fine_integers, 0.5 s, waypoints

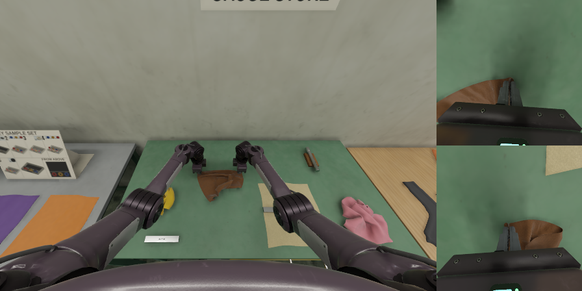R 592 -127 894, 1 0 -100, -100 1 -1, 2. L 590 111 893, 1 0 -100, 100 -2 1, 3. Base. Head 0 49. Camera 135 0 1652, 66 0 -75, 0 -100 0
59225,-12666,89350,-22019,22327,-54,228,58989,11083,89343,22429,21964,110,331,0,0,0,-16,8494

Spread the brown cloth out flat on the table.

58662,-12754,90981,-21629,21931,-883,0,58444,11180,90871,22028,21584,953,0,9,-3,-1,-45,8470
